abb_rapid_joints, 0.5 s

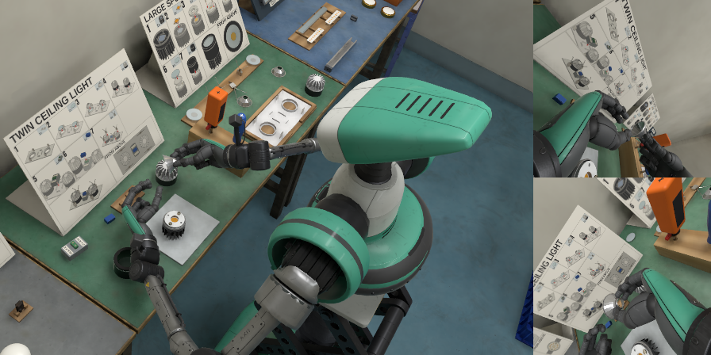R joints 33 29 -57 125 -6 -77 154, 490 16 159, 59 73 -34, 60 -68 -43, 18, tips 15 29 124, 24 61 125, 6 64 125, -10 41 60, -22 40 55. L joints 15 54 -40 101 9 23 142, 491 115 139, 10 -98 19, -99 -7 15, 18, tips 15 -30 124, 24 -63 125, 6 -63 125, -10 -40 66, -21 -39 60. Torso joints 268. Base. Camera -48 891 1384, 20 -61 -77, -84 -51 18
T_ROB_R: MoveAbsJ [33.4,29.3,-56.6,125.2,-5.9,-76.7,154.0], vmax, fine, tool0;
T_ROB_R: g_MoveTo 18.4;
T_ROB_R: Set_thumb [14.5,28.9,124.1];
T_ROB_R: Set_index [23.5,60.9,125.3];
T_ROB_R: Set_middle [6.5,63.6,125.1];
T_ROB_R: Set_ring [-10.0,41.2,60.4];
T_ROB_R: Set_little [-21.7,40.4,55.2];
T_ROB_L: MoveAbsJ [15.3,53.8,-39.5,101.2,8.9,23.4,141.7], vmax, fine, tool0;
T_ROB_L: g_MoveTo 17.8;
T_ROB_L: Set_thumb [14.9,-30.4,124.3];
T_ROB_L: Set_index [23.5,-63.3,125.5];
T_ROB_L: Set_middle [6.1,-63.1,125.3];
T_ROB_L: Set_ring [-9.5,-39.9,66.4];
T_ROB_L: Set_little [-21.3,-39.0,59.6];
Set_torso [268.2];
Set_base [0.0,0.0,0.0];

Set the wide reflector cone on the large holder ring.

T_ROB_R: MoveAbsJ [30.6,25.8,-54.4,122.5,-8.0,-73.7,154.0], vmax, fine, tool0;
T_ROB_R: g_MoveTo 3.4;
T_ROB_R: Set_thumb [15.1,31.9,123.2];
T_ROB_R: Set_index [23.6,57.4,124.6];
T_ROB_R: Set_middle [6.5,62.4,124.8];
T_ROB_R: Set_ring [-10.1,41.0,61.0];
T_ROB_R: Set_little [-21.2,39.9,55.6];
T_ROB_L: MoveAbsJ [15.3,53.7,-39.6,101.0,8.9,23.6,141.6], vmax, fine, tool0;
T_ROB_L: Set_thumb [15.2,-30.6,124.2];
T_ROB_L: Set_index [23.6,-62.5,125.3];
T_ROB_L: Set_middle [6.2,-62.4,125.3];
T_ROB_L: Set_ring [-9.6,-39.9,66.5];
T_ROB_L: Set_little [-20.7,-39.0,59.5];
